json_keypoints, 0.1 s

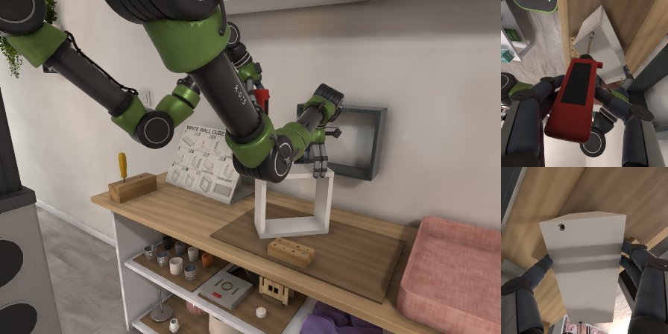R 711 -182 1006, 0 -1 -100, -71 -70 1, 93, tips 0 -54 145, 12 56 146, -12 56 146. L 615 -40 1195, -10 -47 -88, 99 0 -11, 35, tips 0 19 141, 12 -33 148, -12 -32 148. Base. Camera -209 -552 1314, 79 53 -30, 56 -83 1
{"right": {"points": [711.3, -181.3, 1125.6, 751.3, -142.4, 1005.3, 670.7, -221.6, 1006.0], "thumb": [0.0, -53.9, 145.1], "index": [11.5, 56.4, 146.3], "middle": [-11.5, 56.1, 146.3]}, "left": {"points": [626.2, 15.4, 1300.4, 641.7, -40.3, 1191.7, 587.5, -40.6, 1197.8], "thumb": [0.0, 19.4, 140.9], "index": [11.5, -32.6, 147.7], "middle": [-11.5, -31.9, 147.8]}, "base": [0.0, 0.0, 0.000]}

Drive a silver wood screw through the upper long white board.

{"right": {"points": [710.6, -181.3, 1125.8, 745.4, -147.4, 1005.6, 675.5, -216.2, 1006.0], "thumb": [0.0, -12.2, 138.3], "index": [11.5, 20.4, 143.3], "middle": [-11.5, 20.2, 143.3]}, "left": {"points": [626.2, 16.1, 1294.6, 634.4, -39.6, 1186.8, 594.8, -39.8, 1191.2], "thumb": [0.0, -11.6, 123.9], "index": [11.5, 2.3, 135.3], "middle": [-11.5, 0.8, 137.4]}, "base": [0.2, 0.1, 0.000]}
